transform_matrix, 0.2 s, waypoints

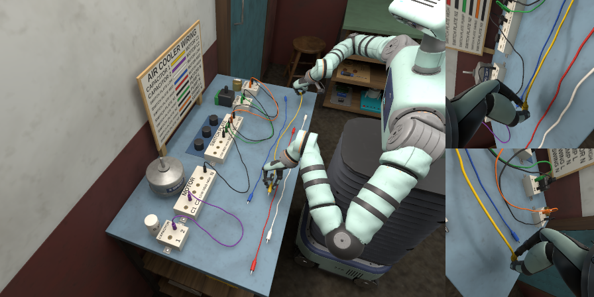R 406 -278 811, -13 -42 -90, 99 5 -16, 1, tips 9 29 104, 15 47 106, 6 37 53. L 407 293 810, -13 42 -90, -99 4 17, 1, tips 13 -31 104, 13 -51 105, 6 -38 53. Base. Camera 361 841 1581, 25 -63 -74, -93 -36 -2
right matrix: -0.113 0.985 -0.128 0.406 0.904 0.049 -0.425 -0.278 -0.412 -0.164 -0.896 0.811; gripper: 0.001; thumb: 0.009 0.029 0.104; index: 0.015 0.047 0.106; middle: 0.006 0.037 0.053
left matrix: -0.108 -0.985 -0.134 0.407 -0.906 0.042 0.422 0.293 -0.410 0.167 -0.897 0.810; gripper: 0.001; thumb: 0.013 -0.031 0.104; index: 0.013 -0.051 0.105; middle: 0.006 -0.038 0.053
base: 0.000 0.000 0.000

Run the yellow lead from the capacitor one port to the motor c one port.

right matrix: -0.142 0.974 -0.179 0.403 0.949 0.082 -0.305 -0.264 -0.282 -0.213 -0.935 0.820; gripper: 0.000; thumb: 0.012 0.044 0.100; index: 0.016 0.031 0.100
left matrix: -0.137 -0.973 -0.185 0.405 -0.948 0.075 0.308 0.288 -0.286 0.217 -0.933 0.820; gripper: 0.000; thumb: 0.014 -0.040 0.101; index: 0.015 -0.041 0.102; middle: 0.006 -0.038 0.052
